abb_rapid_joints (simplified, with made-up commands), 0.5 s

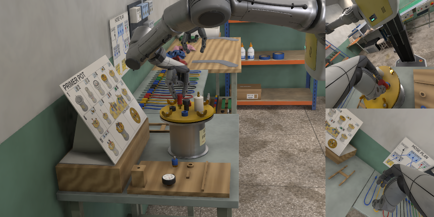R joints 71 95 -71 114 -105 52 -136, 563 -372 302, 0 0 -100, 100 1 0, 44, tips 14 20 134, 26 81 135, 7 81 136, -11 44 71. L joints 97 48 -116 79 -25 71 61, 570 116 250, -2 -2 -100, 76 65 -3, 6, tips 16 -34 134, 17 -65 135, 7 -48 68, -11 -47 60. Torso joints 812. Base. Camera 365 1463 687, 18 -92 -34, -98 -17 -6
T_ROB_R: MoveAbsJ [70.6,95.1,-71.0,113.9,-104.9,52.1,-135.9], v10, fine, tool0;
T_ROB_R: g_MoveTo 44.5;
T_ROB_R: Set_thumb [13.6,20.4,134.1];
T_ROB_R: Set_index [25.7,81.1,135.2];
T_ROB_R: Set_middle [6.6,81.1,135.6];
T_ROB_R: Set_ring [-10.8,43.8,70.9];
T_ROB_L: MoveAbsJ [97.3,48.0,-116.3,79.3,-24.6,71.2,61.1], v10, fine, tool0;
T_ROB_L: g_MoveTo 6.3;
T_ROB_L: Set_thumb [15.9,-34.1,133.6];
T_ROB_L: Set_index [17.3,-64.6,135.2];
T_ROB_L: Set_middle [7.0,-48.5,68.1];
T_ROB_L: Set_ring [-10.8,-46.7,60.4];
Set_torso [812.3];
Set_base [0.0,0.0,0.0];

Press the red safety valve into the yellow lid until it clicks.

T_ROB_R: MoveAbsJ [70.7,95.1,-70.9,113.9,-104.8,52.2,-136.0], v10, fine, tool0;
T_ROB_R: Set_thumb [13.8,20.6,134.1];
T_ROB_R: Set_index [25.6,81.4,135.1];
T_ROB_R: Set_middle [6.6,81.2,135.6];
T_ROB_R: Set_ring [-10.8,43.7,70.6];
T_ROB_L: MoveAbsJ [101.4,42.2,-115.5,80.1,-21.5,68.3,66.5], v150, fine, tool0;
T_ROB_L: g_MoveTo 0.0;
T_ROB_L: Set_thumb [19.6,-67.3,119.5];
T_ROB_L: Set_index [23.5,-32.6,119.1];
T_ROB_L: Set_middle [6.9,-48.0,68.4];
T_ROB_L: Set_ring [-10.8,-46.1,60.5];
Set_torso [810.9];
Set_base [0.1,0.0,0.0];
